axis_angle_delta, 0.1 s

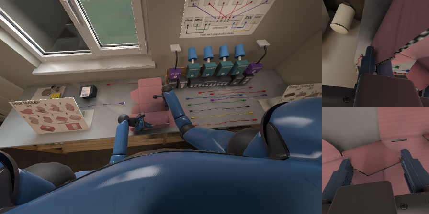R 539 -127 84, 2 0 -100, -100 -4 -2, 77. L 378 29 73, -7 -70 -71, 99 3 -14, 7. Base. Camera 92 -11 887, 48 -8 -88, -16 -99 0

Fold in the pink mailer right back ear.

right position: -1.5 0.0 0.9; rotation: 0.11 0.99 -0.02 1.1; gripper: 7.0
left position: 0.3 -0.1 -0.8; rotation: 0.29 0.08 0.95 1.2; gripper: 0.0
base: 0.0 0.0 0.0
